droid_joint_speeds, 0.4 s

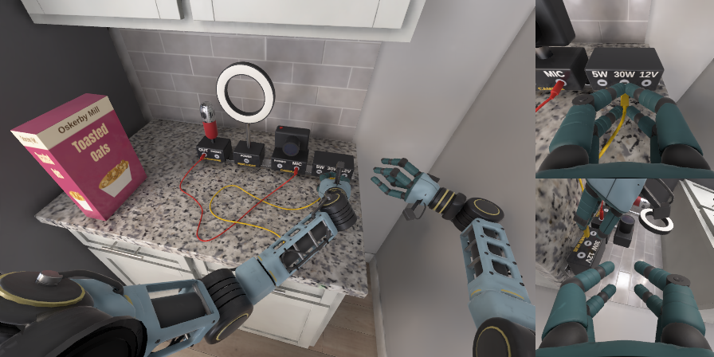R joints 52 1 1 35 90 -71 -109, 687 -45 141, 35 94 -2, -26 12 96, 25, tips 19 -21 131, 19 20 132, -19 21 131, -19 -21 131. L joints 28 -10 -26 72 -44 -53 142, 687 75 57, 89 19 -41, 21 -98 0, 0, tips 18 6 130, 19 -5 130, -19 -9 131, -19 9 131. Torso joints 764. Base. Camera 130 35 554, 66 32 -68, 43 -90 0

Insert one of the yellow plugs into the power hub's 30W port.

[0.00, 0.00, 0.00, 0.00, 0.00, 0.00, 0.00, 0.78, 0.000, 0.000, 0.000, 0.000, 0.000, 0.000, 0.000, 0.000, 0.000, 0.000, 0.000, 0.000, 0.13, -0.03, 0.04, -0.20, 0.00, 0.02, 0.03, 1.00, 0.000, 0.000, 0.000, 0.000, 0.000, 0.000, 0.000, 0.000, 0.000, 0.000, 0.000, 0.000, 0.000, 0.000, 0.000, 0.000]
